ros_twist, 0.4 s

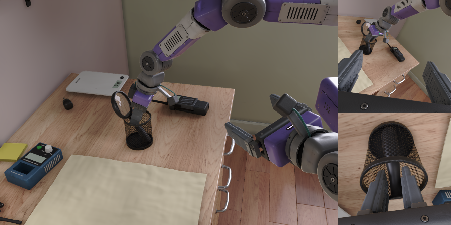R 620 -367 93, 32 -10 -94, 30 95 0, 24. L 383 31 363, 32 -93 -21, -89 -37 28, 94. Camera 580 562 755, -6 -82 -57, -100 9 -3

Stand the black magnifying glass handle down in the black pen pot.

right_twist: {linear: {x: -0.022, y: 0.007, z: 0.056}, angular: {x: -0.05, y: -0.14, z: 0.00}}
right_gripper: {position: 0.024}
left_twist: {linear: {x: 0.000, y: 0.000, z: 0.000}, angular: {x: 0.00, y: 0.00, z: 0.00}}
left_gripper: {position: 0.094}
